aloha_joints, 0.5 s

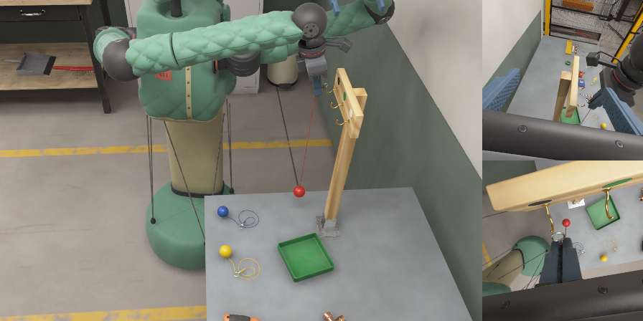R joints 116 -18 -73 70 -68 92 -5, 512 496 534, -4 23 -97, 99 16 0, 3. L joints 68 116 -9 126 -85 75 35, 391 582 718, 90 22 -38, 21 -98 -8, 110. Torso joints 663. Camera 1573 377 1279, -71 -6 -70, -10 99 2
[1.178, 2.017, -0.164, 2.205, -1.486, 1.311, 0.608, 1.00, 2.027, -0.315, -1.271, 1.218, -1.184, 1.608, -0.081, 0.03, 0.663]

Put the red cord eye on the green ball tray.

[1.181, 2.017, -0.167, 2.205, -1.485, 1.311, 0.606, 1.00, 1.940, -0.260, -1.249, 1.196, -1.244, 1.445, -0.144, 0.00, 0.663]
